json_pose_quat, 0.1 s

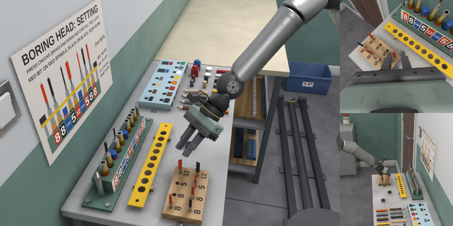R 639 235 924, 49 46 -74, 69 -72 1, 25. Base. Camera 527 861 1515, 19 -79 -59, -97 -22 -2
{"arm": {"position": [0.639, 0.235, 0.924], "rotation": [0.132, -0.863, -0.350, -0.339], "gripper": 0.025}, "base": [0.000, 0.000, 0.000]}

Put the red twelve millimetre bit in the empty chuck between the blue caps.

{"arm": {"position": [0.629, 0.239, 0.915], "rotation": [0.137, -0.863, -0.355, -0.333]}}
